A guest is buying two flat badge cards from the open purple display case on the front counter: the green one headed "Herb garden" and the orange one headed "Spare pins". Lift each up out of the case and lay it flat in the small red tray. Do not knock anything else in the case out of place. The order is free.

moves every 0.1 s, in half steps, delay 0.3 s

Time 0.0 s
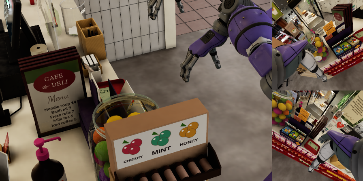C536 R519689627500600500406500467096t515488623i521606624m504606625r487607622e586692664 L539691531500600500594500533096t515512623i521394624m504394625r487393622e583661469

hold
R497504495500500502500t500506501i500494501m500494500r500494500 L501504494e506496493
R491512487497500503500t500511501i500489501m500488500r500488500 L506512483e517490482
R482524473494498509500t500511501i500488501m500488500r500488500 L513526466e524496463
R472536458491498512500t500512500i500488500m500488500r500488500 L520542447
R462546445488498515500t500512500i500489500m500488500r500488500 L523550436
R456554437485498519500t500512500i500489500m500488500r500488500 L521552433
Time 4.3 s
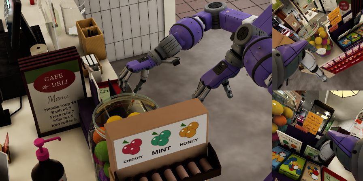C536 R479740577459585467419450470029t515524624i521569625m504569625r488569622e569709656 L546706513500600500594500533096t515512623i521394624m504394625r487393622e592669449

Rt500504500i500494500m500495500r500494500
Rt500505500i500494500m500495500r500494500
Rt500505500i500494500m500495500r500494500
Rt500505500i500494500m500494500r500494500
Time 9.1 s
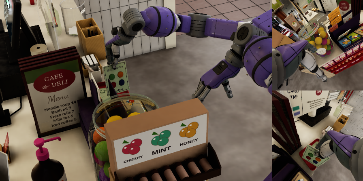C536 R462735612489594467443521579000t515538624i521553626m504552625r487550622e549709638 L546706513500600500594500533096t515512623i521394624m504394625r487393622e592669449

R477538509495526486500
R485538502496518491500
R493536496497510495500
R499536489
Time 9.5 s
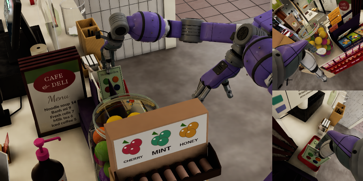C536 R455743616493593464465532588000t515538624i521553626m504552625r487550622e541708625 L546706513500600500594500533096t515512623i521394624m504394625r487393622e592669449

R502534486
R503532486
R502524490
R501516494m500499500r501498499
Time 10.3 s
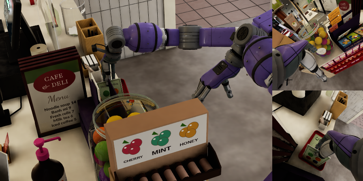C536 R454755613494592463472534590000t515538624i521553626m504553625r488550622e539712620 L546706513500600500594500533096t515512623i521394624m504394625r487393622e592669449

Rt499500500i500499500m500500499r499500500
Rt500499500i500501500m500501500r500501500
Rt500499500i500502500m500502501r500502500
Rt500498500i500502500m500503501r500503500
Rt500497500i500503500m500503500r500503500
Rt500492500i500509500m500510500r501508499
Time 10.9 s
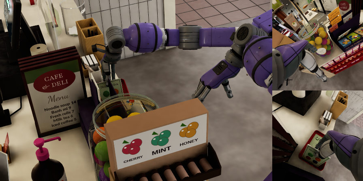C536 R454755612494592462472534590003t515536625i521554626m504553625r487551622e539712620 L546706513500600500594500533096t515512623i521394624m504394625r487393622e592669449

Rt500487500i500514500m500514500r501513500
Rt500491500m500512500r500511500
Rr499510500
hold
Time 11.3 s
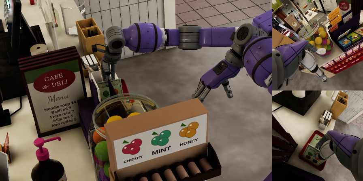C536 R454755612494592462472534590015t515531624i521561626m504561625r488557621e539712620 L546706513500600500594500533096t515512623i521394624m504394625r487393622e592669449

hold
hold
hold
R500504502
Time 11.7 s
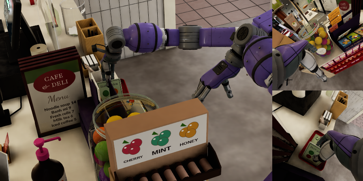C536 R454755612494592462472534590031t515524624i521570626m504570625r487570621e539712620 L546706513500600500594500533096t515512623i521394624m504394625r487393622e592669449

R502510507
R502522515500502500500e507504512
R505530522500502502500
R502534525500504502500
R499538527499504504500
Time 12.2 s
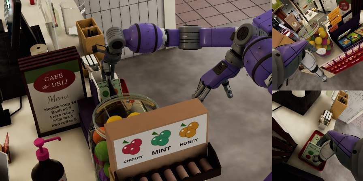C536 R455756613494592462472534590031t515524624i521570626m504570625r487570621e539713620 L546706513500600500594500533096t515512623i521394624m504394625r487393622e592669449

R497538526499506504500
R497540526499508506500
R496538524499508506500
R496538522499508506500
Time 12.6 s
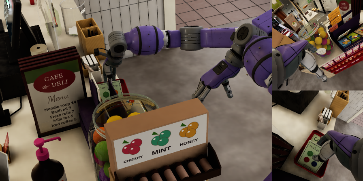C536 R455764618491592462473534590031t515524624i521570626m504570625r487570621e541715623 L546706513500600500594500533096t515512623i521394624m504394625r487393622e592669449

R496534515499508504500
R497530512499506504500
R497522512499504504500
R498514516501504504500
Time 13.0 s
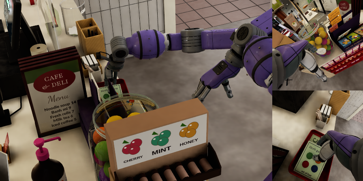C536 R454771623485591462477534591031t515524624i521570626m504570625r487570621e542718624 L546706513500600500594500533096t515512623i521394624m504394625r487393622e592669449

R497502520
R495494519
R496480515502494499500
R496462507504486499500
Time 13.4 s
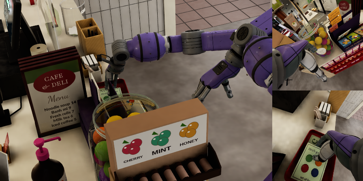C536 R453775626482591462479534592031t515524624i521570626m504570625r487570621e543720624 L546706513500600500594500533096t515512623i521394624m504394625r487393622e592669449

R498446500508476500500
R501440490513470499500
R502438484515466498500
R501438482515464498500
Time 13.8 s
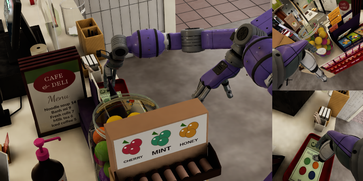C536 R452770629485592463474532591031t515524624i521570626m504570625r487570621e542718624 L546706513500600500594500533096t515512623i521394624m504394625r487393622e592669449

R500446484511468499500
R501458488508474500500e501480511
R502474492506484500500
R501488496
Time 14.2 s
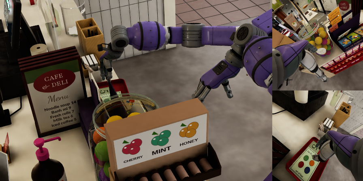C536 R453757626494595470453523585031t515524624i521570626m504570625r487570621e543714627 L546706513500600500594500533096t515512623i521394624m504394625r487393622e592669449

hold
hold
hold
Rt500499500i500502500m500499500
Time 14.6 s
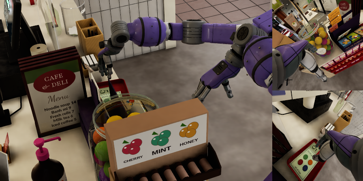C536 R453753624497596473445520581031t515524624i521570626m504570625r487570621e543711629 L546706513500600500594500533096t515512623i521394624m504394625r487393622e592669449

Rt500491501i499510501m501491494r500495498
Rt500479501i497523501m501478478r501479485
Rt500470499i495530498m502478463r502472468
Rt500473497i495524496m503485460r503477454
Ri497513497r502491462
Rm500498490r501500480
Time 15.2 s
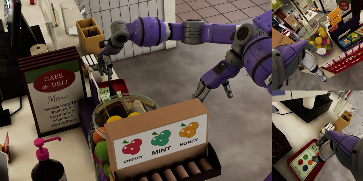C536 R453753624497596473445521581040t515515626i520582627m503558617r487561617e543711629 L546706513500600500594500533096t515512623i521394624m504394625r487393622e592669449

Rt500498500m500500495r500501493
hold
hold
R503492497501496502500t500511502i500495502r500500499
